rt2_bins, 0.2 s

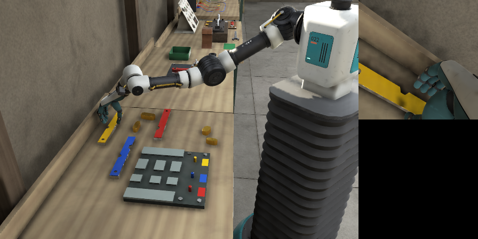R 611 -554 36, 5 5 -100, 70 -71 -1, 44, tips 15 17 124, 21 76 125, 4 76 125, -12 77 122, -27 79 109. Base. Camera 1086 571 723, -51 -70 -50, -80 60 -1

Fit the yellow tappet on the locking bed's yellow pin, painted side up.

0 128 128 123 127 128 128 137 128 128 128 128 128 128 128 128 128 128 128 128 128 128 128 128 128 128
